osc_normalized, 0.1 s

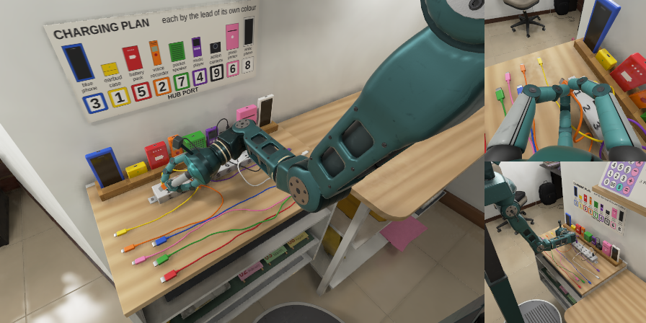R 501 184 93, 41 72 -57, 66 -66 -35, 3, tips 0 -1 145, 12 7 152, -13 8 152. Base. Camera 10 283 592, 61 -42 -67, -55 -83 1

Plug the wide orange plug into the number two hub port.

[-0.005, -0.028, 0.042, -0.146, -0.087, 0.038, 0.73, 0.000, 0.000, 0.000, 0.000, 0.000, 0.000, 0.000, 0.000, 0.000, 0.000, 0.000, 0.000]
